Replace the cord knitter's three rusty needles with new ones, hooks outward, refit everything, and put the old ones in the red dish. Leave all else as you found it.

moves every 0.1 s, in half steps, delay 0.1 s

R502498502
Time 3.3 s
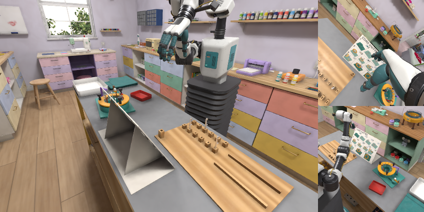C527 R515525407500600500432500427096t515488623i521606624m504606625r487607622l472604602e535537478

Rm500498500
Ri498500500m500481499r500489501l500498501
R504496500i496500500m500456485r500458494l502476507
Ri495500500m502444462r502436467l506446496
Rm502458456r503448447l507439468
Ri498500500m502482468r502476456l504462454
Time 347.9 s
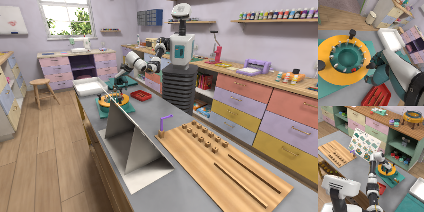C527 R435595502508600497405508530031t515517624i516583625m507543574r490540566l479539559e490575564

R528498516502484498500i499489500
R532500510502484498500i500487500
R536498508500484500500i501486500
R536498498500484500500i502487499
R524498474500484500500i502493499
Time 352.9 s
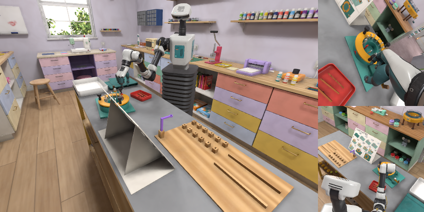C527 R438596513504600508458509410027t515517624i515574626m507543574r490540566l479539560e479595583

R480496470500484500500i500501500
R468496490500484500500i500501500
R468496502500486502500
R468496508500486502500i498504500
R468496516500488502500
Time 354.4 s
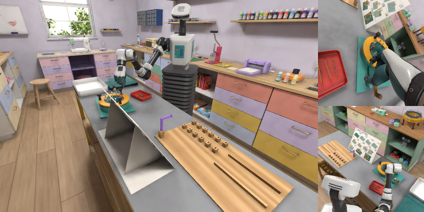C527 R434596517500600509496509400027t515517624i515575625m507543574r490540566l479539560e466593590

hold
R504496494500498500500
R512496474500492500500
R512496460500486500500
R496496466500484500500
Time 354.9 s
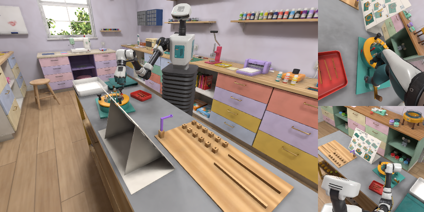C527 R435596513500600509500509400028t515517624i515576625m507543574r490540566l479539560e468591586

R478496478500486500500
R472496488498486502500
R468494496498486502500i498503500
R466496504500486502500
R468498512500488502500
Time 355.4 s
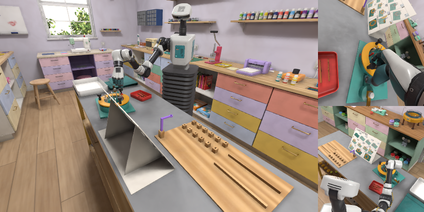C527 R431596508499600508515508401031t515517624i516583626m507543574r490540566l479539560e463585583

R476498520500488502500i498491500
R482496526500486502500i499488500
R482496530502484500500i501485500
R492496532502484500500i502486499
R518496532500484500500i501492499
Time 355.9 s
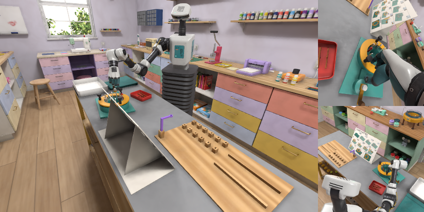C527 R423596513498600509527509404027t515517624i514574625m507543574r490540566l479539560e457583587

R540498522500484500500i501502500
R546498496500484500500i500505500
R536498472500484500500
R510496464500484500500i500503500
R488496470500484500500
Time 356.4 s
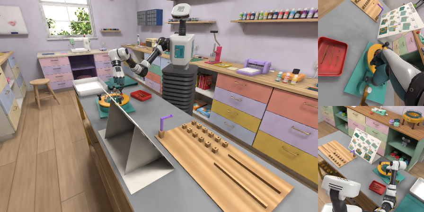C527 R431596512496600508543509410027t515517624i515574625m507543574r490540566l479539560e460584585

R480496478500486500500
R474496482500488502500i498504501
R468496488498488502500i497502501
R468498498500488502500
R470498510500486502500i497492499
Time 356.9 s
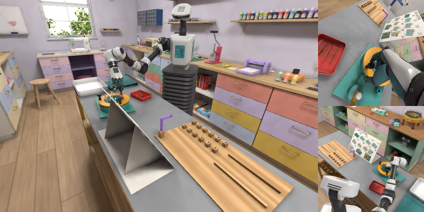C527 R427596507496600507554508417032t515517624i516585626m507543574r490540566l479539560e458574579

R474496516500486502500i498489499
R472496522500486502500i500486499
R478494528500484502500i502486499
R504496538500484500500i501490499
R530496536500484500500i501500500
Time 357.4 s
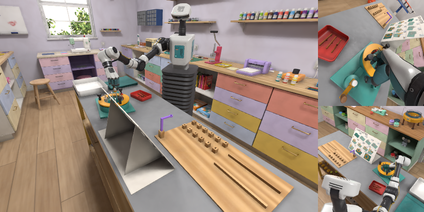C527 R420596511494600506565509425026t515517624i514573625m507543574r490540566l479539560e454572581

R544498514502484500500i501504501
R544496488502484500500
R524498470500486500500
R502498466500486500500i500501500
R490496470500484500500
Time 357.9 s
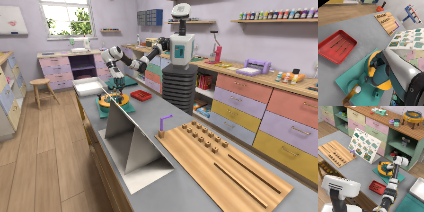C527 R428596510494600507576509436026t515517624i518573625m507543574r490540566l479539560e458571577

R494496472496488500500t500502500i497501500
R508496468490496494500t501507499i497495499m500500499r500500499l500500499
R516498470488500488500t501512499i498485498m500500497r500500497l501500497
R514498486t501515497i500481496
R508494500496502498500t501512498i501487497m500500497r500500497l501501497
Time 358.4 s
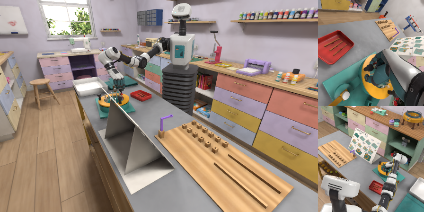C527 R430597503500600501581501441015t516525623i516568625m507543572r490540564l479539558e459565573

Rt501512497i501486496m500500497r500500497l501501497
Rm500500497
Rm500500497r500500497l500500498
Rt502512497i502486496m500500497r500500497l500500498
Ri502485496m500500497l500500498
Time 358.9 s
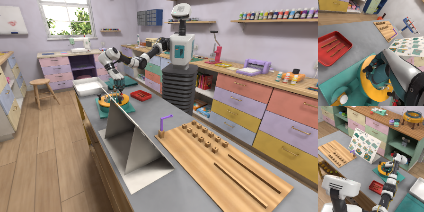C527 R430597503499600500581500441010t515529623i515565624m507543567r490540560l479540554e458566574

Rm500500497r500501497l500501498
R504494504500506500500
R504494504500526500500m500501498
R504494502500544500500
R502496504500552500500t503513497r499501499l500501499
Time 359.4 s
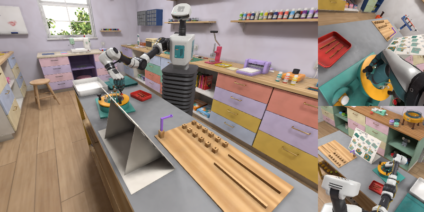C527 R430597503500600500573500432010t514529623i515565625m507544564r490541557l479541552e459572577

R502494504500546500500
R504494502500528500500
R504496502
hold
hold
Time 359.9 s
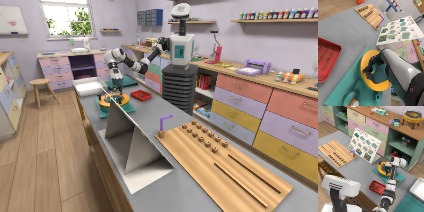C527 R430597503500600500552500415010t514530623i515565625m507544563r490542556l478542551e460578580

R504496502500528500500
R504496502500556500500
R504496502500580500500
R504496502500594500500
R504496502498592502500
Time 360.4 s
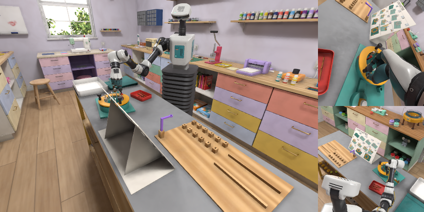C527 R430597503500600501502501400010t514530624i515565625m507544563r490542556l478542551e466588584

R504496500498580502500
R504494500500548502500
hold
hold
hold
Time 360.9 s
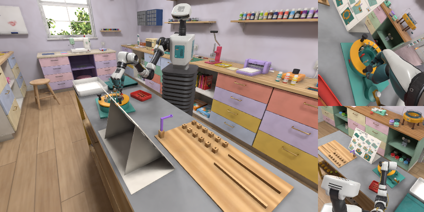C527 R430597503500600500466500406010t514529624i515565625m507544563r490542556l478542551e474591582

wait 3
R504494500500502500500
hold
Rt505513496i502486496m500501499r500501499
hold
hold
R504494500500520500500
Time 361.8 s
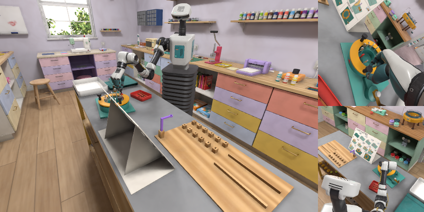C527 R430597503500600500465500406011t514529624i515564625m507545562r490543556l478542551e474591581

R504494500500542500500
R504494500498552500500
R504494502498550502500
R504494502500532502500
hold
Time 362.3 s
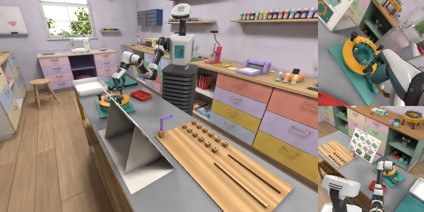C527 R431597503500600500434499425011t513529623i515564625m507545562r490543556l478542551e482592578

R502494502500504500500
R502494502500502500500t507514496
hold
hold
hold
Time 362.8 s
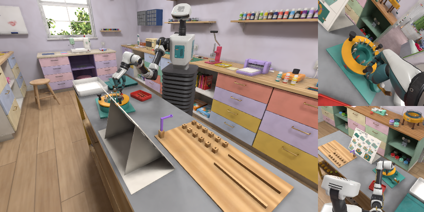C527 R430597503500600500433500426011t514529623i515564625m507545562r490543556l478542551e482591578

R502494502500522500500
R502494502500544500500
R504494500500552500500
R504494500500550502500
R502494502500532502500
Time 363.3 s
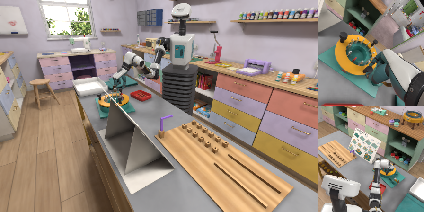C527 R431596503500600500412500452011t516529623i516564625m507545562r490543556l478542551e487589574

hold
hold
Rt503510497i501490497
Rt501503499i500497499
Rt500499500i500501500
Rt500497500i500503500
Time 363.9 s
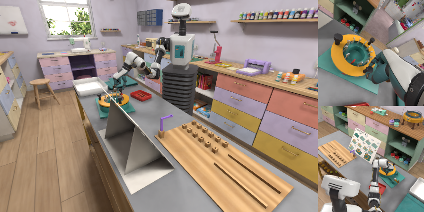C527 R430596503500600500410499457013t516528624i516566625m507545562r490543556l478542551e488589573

Rt500495500i500505500
Rt500494500i500506500m500499505r500500503l500499504
R504498500m500499506r500499503l500499503
Rt499498501i499502500m499500506r500498507l501498506
Rm499500506r500499503l500500503
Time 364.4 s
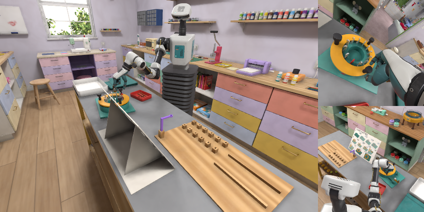C527 R430596503499600500410500457022t515522624i515572625m506545568r490541561l478540555e488588573

Rm500500505r500500502l500500503
Rm500500502r500500502l500500502
Rm500500502
Rr500500502
Rt500499500r500500502l501500501
Rm500500502r500500502
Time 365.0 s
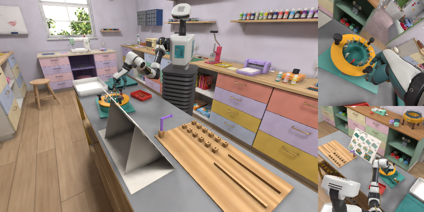C527 R431596503500600500410500457021t515522625i515572625m506544573r490541564l478540558e488588573

R502498502
Rr500499501l500499501
hold
hold
R502476502
R502454502
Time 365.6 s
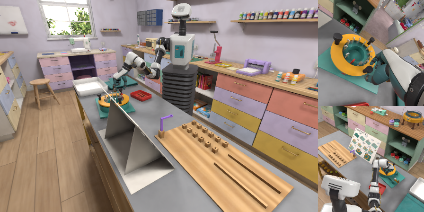C527 R431595503500600500410500457022t515521625i515572625m506544574r490540566l478539560e487588573

R502430502
R504422502
R502428500
R502448500
R502472502
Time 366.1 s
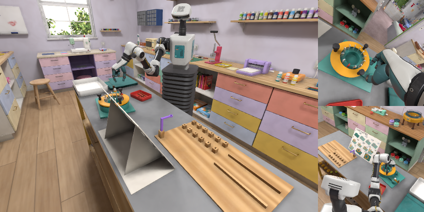C527 R430578503499600500410499457022t515521625i515572625m506544574r490540566l478539560e485580568

hold
hold
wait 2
B503504498
B509511496
B515520493
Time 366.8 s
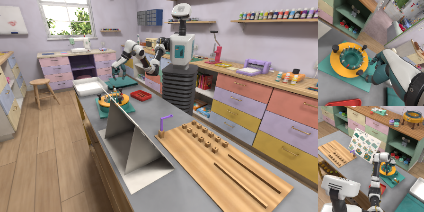C527 R430578503500600500410500457022t515521625i515572625m506544574r490540566l478539560e486579565

R508496492 B521528490
B527535487
B531540485
B536546482
B539550481
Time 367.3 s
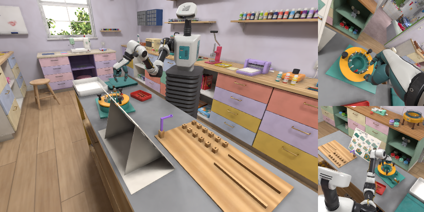C527 R437578489499600500408500461022t515521625i515572625m506544574r490540566l478539560e496579548

B541553480
B542554480
B543554480
B542553480
B540551481
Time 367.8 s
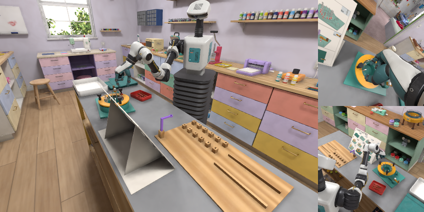C527 R445578467499600500405500468022t515521625i515572625m506544574r490540566l478539560e508579521

B537548482
B533544483
B529538485
B524531488
B519524491
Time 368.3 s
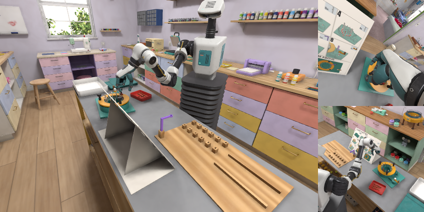C527 R451578447499600500403499474022t515521625i515572625m506544574r490540566l478539560e517579500

B512516494
B506508497
hold
hold
hold
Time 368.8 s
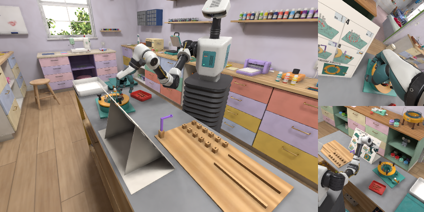C527 R452578444499600500403499475022t515521625i515572625m506544574r490540566l478539560e518579496

hold
hold
hold
hold
hold
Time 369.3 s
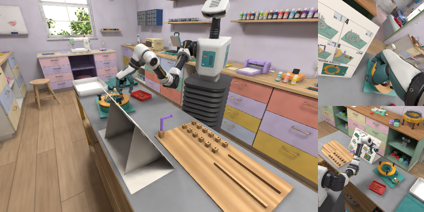C527 R452578444499600500403500475022t515521625i515572625m506544574r490540566l478539560e518579496

R516496490500486500500t500501500
R532496476500468502500t500502500
R548496462500450502500t501506499i501495499m500500499l501500499
R558496454498438502500t500501500i500501500m500499500l501500500
R564496450498430502500t500505499i500495499m500500499
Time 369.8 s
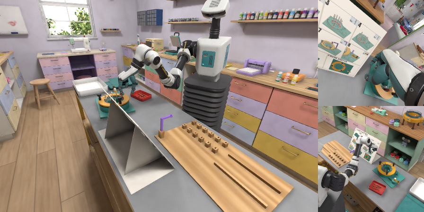C527 R459578438499600500413499450017t515524624i515570625m506544574r490540566l479539559e522581495

R564498450498430502500t500499501i500500501m500500501
R564498450496428502500t500504500i500496500m500500499
R566496450496428500500t500499501i500500501m500500501
R564496450498430500500
R564496448498430500500t500500499
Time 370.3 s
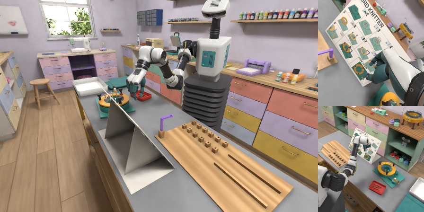C527 R475578424498600497461496408015t515526625i515569625m506543574r490540566l479539559e526580493

R564496448496430500500t500500499i500499500
R564496450496430498500t500501500i500498500
R564498448496428498500
R562502450498432498500t500499500
R554516458498440498500t500501500i500499500
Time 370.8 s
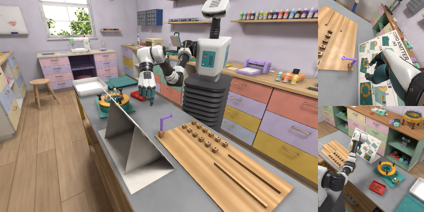C527 R492578410501600494525494403014t515526625i515568626m506543574r490540566l479539559e524570488

R544530468498452498500
R526540480498472498500
R514538492498488500500
R506524500
hold
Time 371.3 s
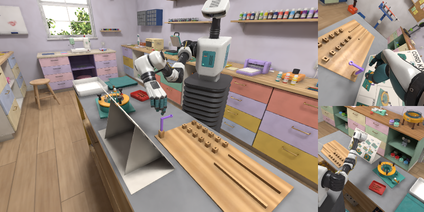C527 R499588404504600494552493415013t515527624i516567626m506543574r490540566l479539559e524568487

R502496500500500500500
hold
hold
R502496502
hold
hold
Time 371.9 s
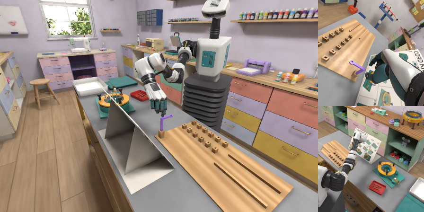C527 R499588404504600494553493415013t515527624i516567626m506543574r490540566l479539559e524568487

R512514502
R520530504
R518536504
R508528502
R504518500
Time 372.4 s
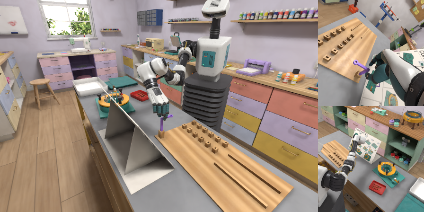C527 R502595404504600494552493415013t515527624i516567626m506543574r490540566l479539559e527572488

hold
hold
Rt500505500i500494500
hold
R502496502t500505500i500494500
Rt500505500i501493500
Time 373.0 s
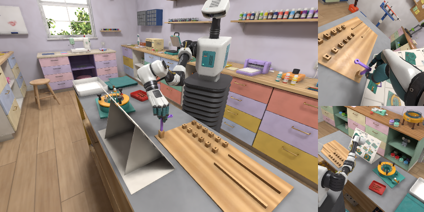C527 R502596404504600494552493415007t515531624i516562626m506543575r490540566l479539559e527573488

Rt500504500i501494500
Rt500505500i501493500
Rt499503500
Rt500504499i501494498m500500499
Rt501508497i502490496m500500497r500500498l500500498
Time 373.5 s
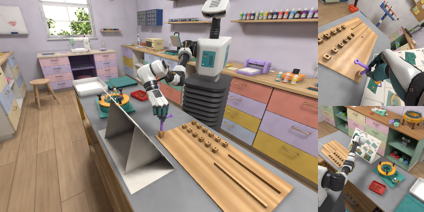C527 R502595404504600494552493415000t515535625i516556627m506543575r490540566l479539559e527573488

Rt501509497i501491496r500500497
Rt501511497i501489497m500500497l501500497
Ri501489497m500500497r500500497l501501497
Rm500500497r500500497
Ri502489496m500500497l500500498
